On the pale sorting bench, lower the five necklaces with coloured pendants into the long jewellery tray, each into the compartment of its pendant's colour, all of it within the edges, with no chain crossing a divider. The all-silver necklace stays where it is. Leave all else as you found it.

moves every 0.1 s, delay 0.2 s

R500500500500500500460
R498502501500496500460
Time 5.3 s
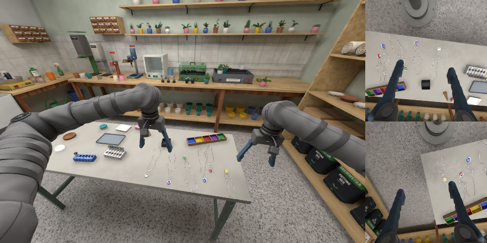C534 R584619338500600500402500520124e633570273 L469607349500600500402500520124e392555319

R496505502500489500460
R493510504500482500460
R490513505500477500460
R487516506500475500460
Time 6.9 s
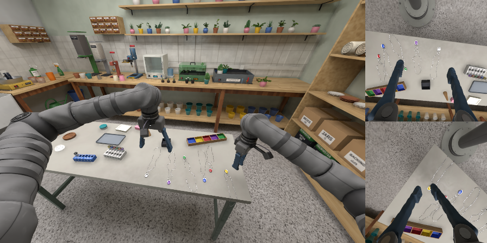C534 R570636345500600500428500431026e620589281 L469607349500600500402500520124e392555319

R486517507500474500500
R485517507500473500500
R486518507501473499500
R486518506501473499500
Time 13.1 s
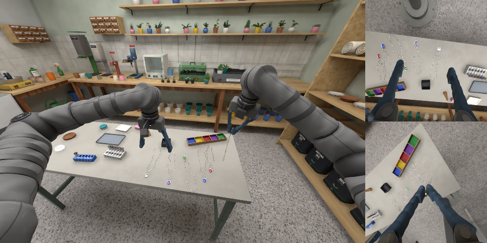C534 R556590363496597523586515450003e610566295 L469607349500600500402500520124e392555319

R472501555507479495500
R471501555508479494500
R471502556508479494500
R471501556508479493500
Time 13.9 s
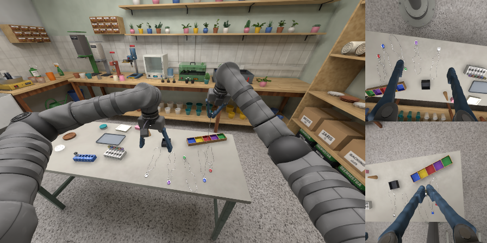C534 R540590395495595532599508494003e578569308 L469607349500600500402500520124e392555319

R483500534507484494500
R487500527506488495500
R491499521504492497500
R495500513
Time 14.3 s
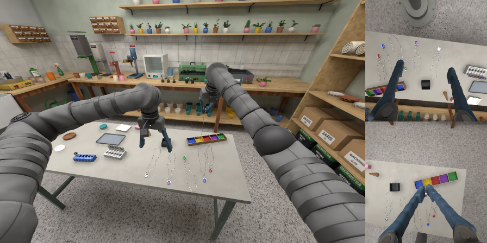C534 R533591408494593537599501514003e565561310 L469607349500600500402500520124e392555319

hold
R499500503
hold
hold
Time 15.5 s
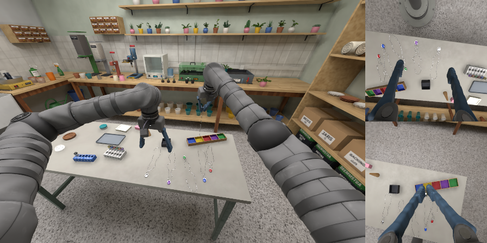C534 R531591412494592540598498519003e559556310 L469607349500600500402500520124e392555319

hold
hold
hold
hold
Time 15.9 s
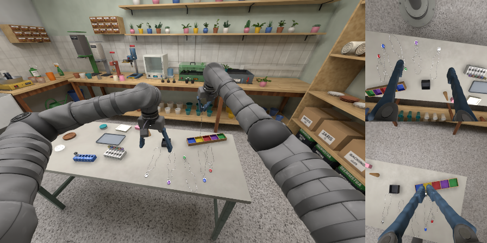C534 R531591412494592540598498519003e559556310 L469607349500600500402500520124e392555319

hold
hold
hold
hold
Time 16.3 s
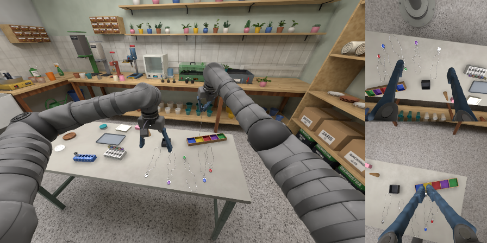C534 R531591412494592540598498519003e559556310 L469607349500600500402500520124e392555319

hold
hold
hold
hold
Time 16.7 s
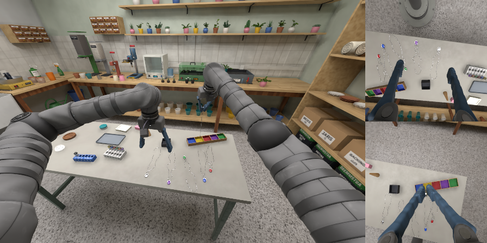C534 R531591412494592540598498519003e559556310 L469607349500600500402500520124e392555319

hold
hold
hold
hold
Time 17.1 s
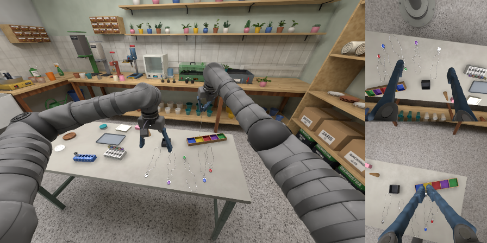C534 R531591412494592540598498519003e559556310 L469607349500600500402500520124e392555319

hold
R500508500501500499500
R500518501
R500531501502500498500
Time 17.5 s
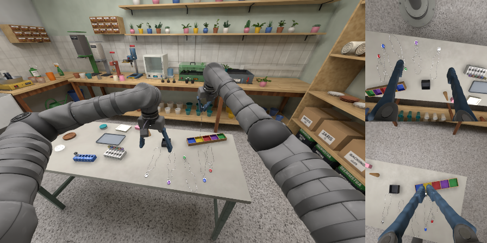C534 R531591412494592540598498519003e559556310 L469607349500600500402500520124e392555319

R501541501502500498500
R501548501503501497500
R500553501503501497500
R499555501503501497500
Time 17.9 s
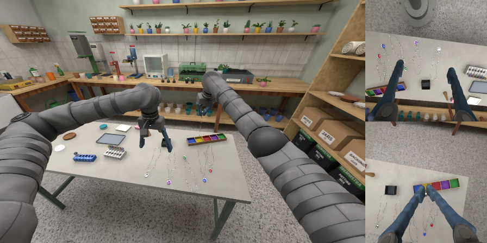C534 R531602413496591542598495519003e562565310 L469607349500600500402500520124e392555319

R500556501503501497500
R500556501
R500556501503501497500
R500555501
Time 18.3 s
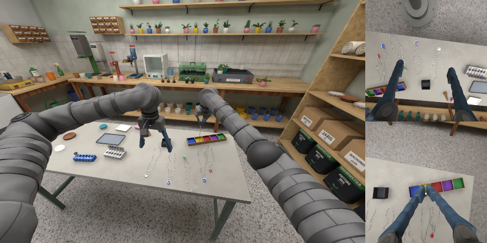C534 R531620413500590545598491517003e563576308 L469607349500600500402500520124e392555319

R500555501503500497500
R500552501503500497500
R500549501503500497500
R500543501502501497500
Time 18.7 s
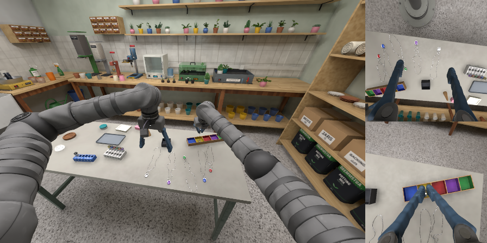C534 R531635413503589546598488517003e562583307 L469607349500600500402500520124e392555319

R500536502
R501528502
R500520501501500499500
R500513501
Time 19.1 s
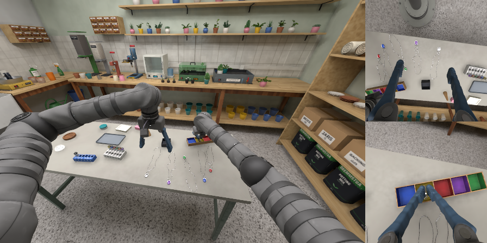C534 R531650414505587548598485516003e559588305 L469607349500600500402500520124e392555319

R500509500501500499500
hold
hold
hold
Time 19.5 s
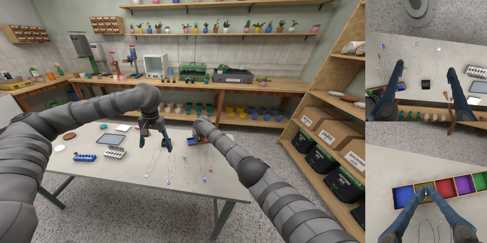C534 R531653414506587549598484515003e557589304 L469607349500600500402500520124e392555319

R500501500500500500510
R500500500500500500508
hold
R500500500
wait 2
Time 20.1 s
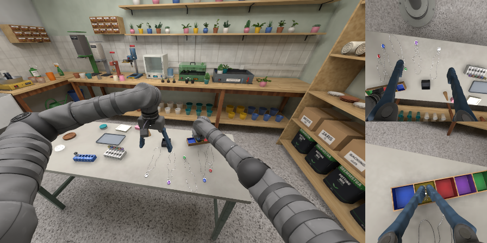C534 R531653414507587549598484515014e558589304 L469607349500600500402500520124e392555319

hold
hold
hold
hold
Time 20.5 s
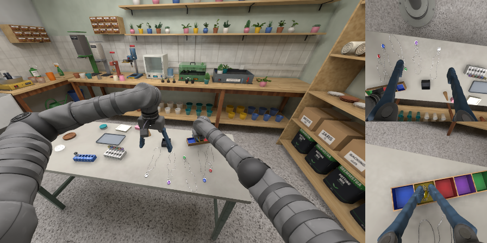C534 R531653414506587549598484515014e558589304 L469607349500600500402500520124e392555319

hold
hold
R500495500
R500487500
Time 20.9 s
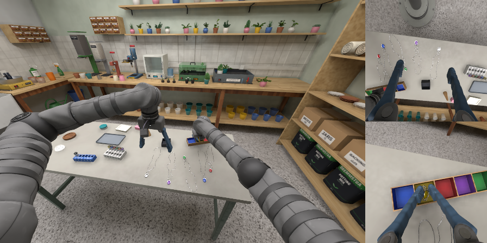C534 R531653414506587549598484515014e558589304 L469607349500600500402500520124e392555319

R501475500
R501467499500501500512
R501473495498506503500
R500485488497512507500
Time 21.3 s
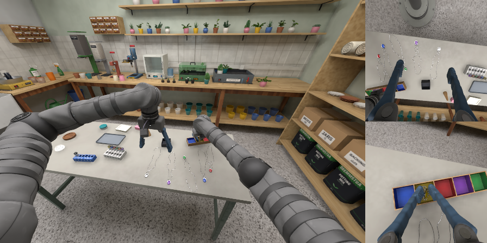C534 R531649414506587549598484515014e560589305 L469607349500600500402500520124e392555319

R502495480495518510500
R503501474495521512500
R503502471494523512500e517517493
R502502469494523512500
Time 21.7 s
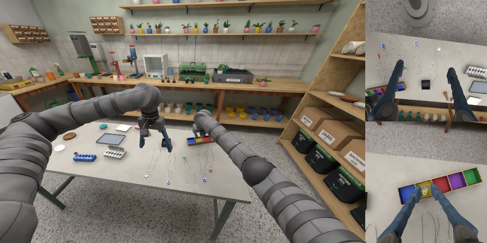C534 R532643411506588546599490506026e562589305 L469607349500600500402500520124e392555319

R502501469494524511500
R502501468494524511500
R503501468493524510500
R503501468493524510500
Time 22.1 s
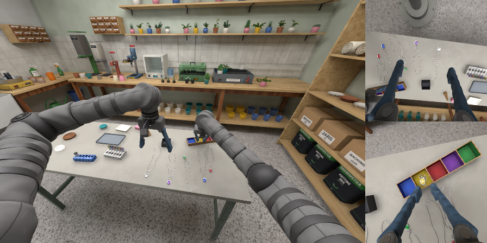C534 R532644400505592539597504478026e568597301 L469607349500600500402500520124e392555319

R503501469493525509500
R503501469493525509500
R502500469493525508500
R502500468493525508500
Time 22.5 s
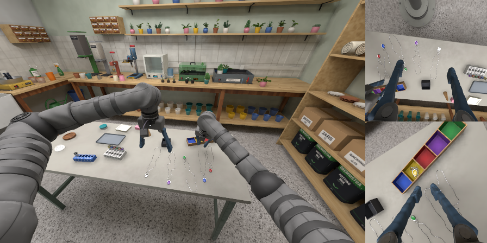C534 R533644390504595532587512452026e570602298 L469607349500600500402500520124e392555319

R502500468493525507500
R502501468493525507500
R502501468493526506500
R502501469493526506500
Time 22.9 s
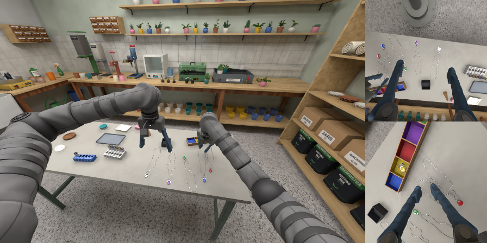C534 R534644380503597525569516430026e571608295 L469607349500600500402500520124e392555319

R502501469493526506500
R502500469492526505500e509506494
R502500468492526505500e522497498
R502501469492526504500e534487502
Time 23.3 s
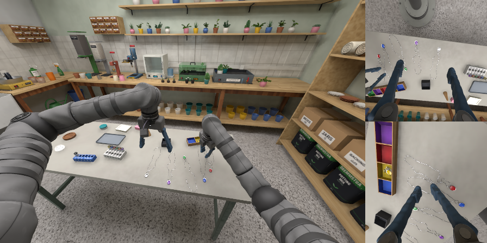C534 R535644370502598517546515412026e571612291 L469607349500600500402500520124e392555319

R502506468492526503500e540483502
R502513468492526503500e537486500
R502516471491526503500
R502516475492525503500
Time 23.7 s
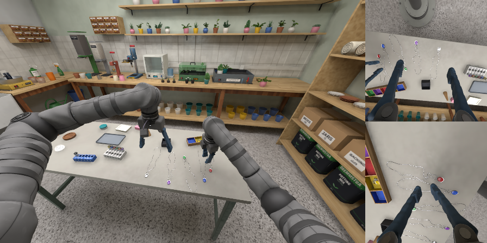C534 R535645360502600510518509402026e582609291 L469607349500600500402500520124e392555319

R501512483493520502500
R501507489495514501500
hold
hold
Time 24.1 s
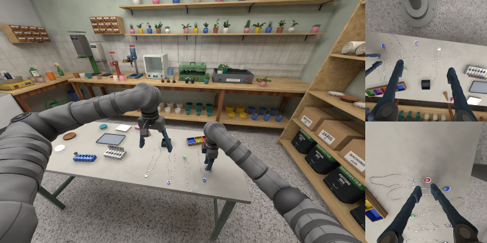C534 R536649353501600502493502400026e588607291 L469607349500600500402500520124e392555319

R500501499
R500501500
hold
hold
hold
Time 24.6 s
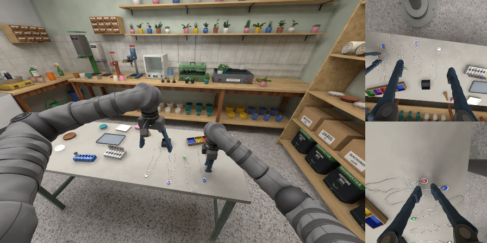C534 R536650352500600500488500401026e588607291 L469607349500600500402500520124e392555319

R510508499500504500500
R518516499500508500500
R518519499500508500500
R511516499
R504512500e498510493
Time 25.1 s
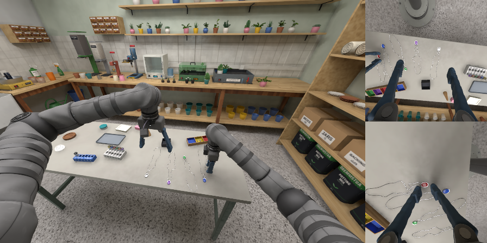C534 R540653352500600500482500402026e590609288 L469607349500600500402500520124e392555319

R502509500
R501508501
R501507502
R501507503
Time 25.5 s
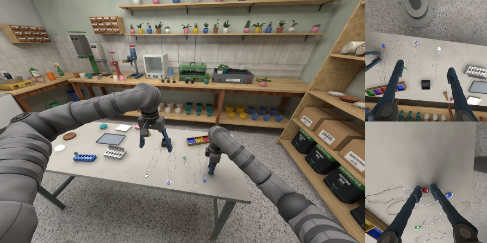C534 R541655352500600501480501402026e590611287 L469607349500600500402500520124e392555319

R501506503499500500474
hold
hold
hold
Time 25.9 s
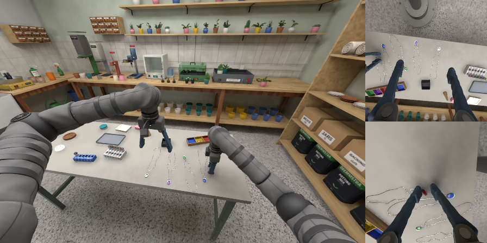C534 R541656353500600501480501402025e589611287 L469607349500600500402500520124e392555319

hold
hold
hold
hold
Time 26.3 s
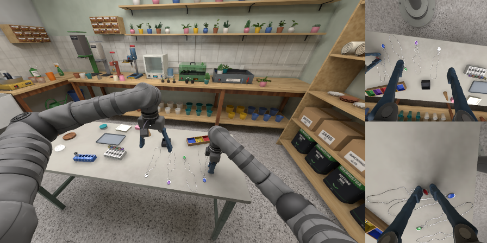C534 R541656354500600501480501402012e589611288 L469607349500600500402500520124e392555319

hold
hold
R500493500
R500481500500499500500
R500462500501495500500
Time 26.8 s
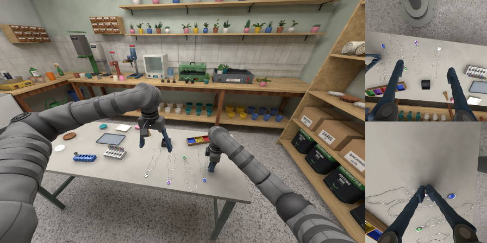C534 R541656353500600500480500402003e589611288 L469607349500600500402500520124e392555319

R500446500502490500500e520461517
R500435500503483500500e524451519
R500430500504478500500e526443519
R500430500504475500500e522444517
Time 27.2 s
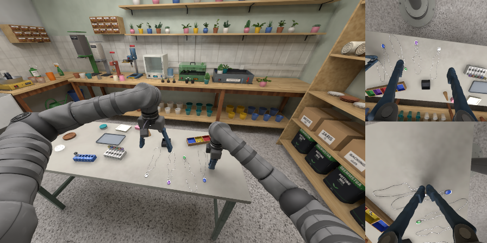C534 R541645353500600502486502401003e594601292 L469607349500600500402500520124e392555319

R500432500505474499500
R500437500505474499500e515451511
R500442500505474498500e512456508
R500448500505474498500e510461506
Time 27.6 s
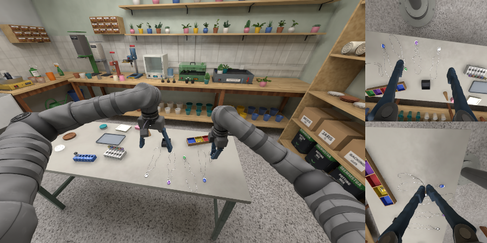C534 R541623354499600508513508401003e600585296 L469607349500600500402500520124e392555319

R500453500506474497500e509464504
R500458500506474497500e508470502
R500461501506474496500e507471501
R500465505506474496500e504475502
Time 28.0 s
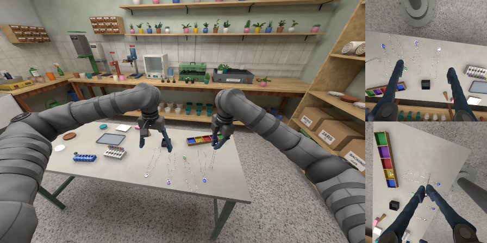C534 R541606354499599514541513410003e604573298 L469607349500600500402500520124e392555319

R500468511506474496500
R501473519506475495500
R502478527506475495500e490493506
R502486535507475494500e485502508
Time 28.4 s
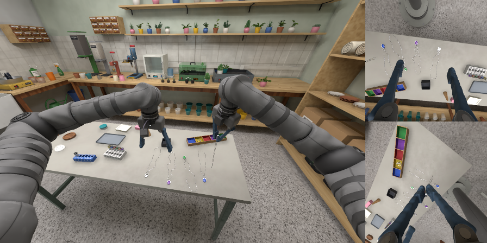C534 R541595356498598520565516426003e604566299 L469607349500600500402500520124e392555319

R503492543507475494500
R503497551508475494500
R504500558508475493500
R504501562508475492500
